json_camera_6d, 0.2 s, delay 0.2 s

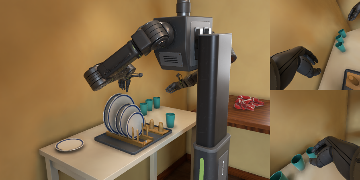R 235 2 1824, -80 57 20, 8 -23 97, 18, tips 12 24 104, 18 55 105, 4 55 105, -11 55 102, -23 57 92. L -52 -5 1525, -3 89 46, 20 46 -87, 18, tips 12 -24 104, 17 -54 105, 4 -55 105, -10 -55 102, -23 -57 92. Base. Camera 1386, -3 -97 -23
{"right": {"position": [0.235, 0.002, 1.824], "rotation": [-0.597, -0.791, -0.137, 0.082, -0.230, 0.970], "gripper": 0.018, "thumb": [0.012, 0.024, 0.104], "index": [0.018, 0.055, 0.105], "middle": [0.004, 0.055, 0.105], "ring": [-0.011, 0.055, 0.102], "little": [-0.023, 0.057, 0.092]}, "left": {"position": [-0.052, -0.005, 1.525], "rotation": [0.980, -0.067, 0.185, 0.195, 0.458, -0.867], "gripper": 0.018, "thumb": [0.012, -0.024, 0.104], "index": [0.017, -0.054, 0.105], "middle": [0.004, -0.055, 0.105], "ring": [-0.010, -0.055, 0.102], "little": [-0.023, -0.057, 0.092]}, "base": [0.000, 0.000, 0.000]}

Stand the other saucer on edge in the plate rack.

{"right": {"position": [0.236, 0.002, 1.825], "rotation": [-0.596, -0.791, -0.137, 0.083, -0.230, 0.970], "gripper": 0.018, "thumb": [0.012, 0.024, 0.104], "index": [0.018, 0.055, 0.105], "middle": [0.003, 0.054, 0.105], "ring": [-0.010, 0.055, 0.102], "little": [-0.023, 0.057, 0.092]}, "left": {"position": [-0.139, 0.086, 1.467], "rotation": [0.986, 0.008, -0.167, -0.166, 0.160, -0.973], "gripper": 0.018, "thumb": [0.012, -0.024, 0.104], "index": [0.017, -0.054, 0.105], "middle": [0.004, -0.055, 0.105], "ring": [-0.010, -0.054, 0.102], "little": [-0.023, -0.057, 0.092]}, "base": [0.000, 0.000, 0.000]}
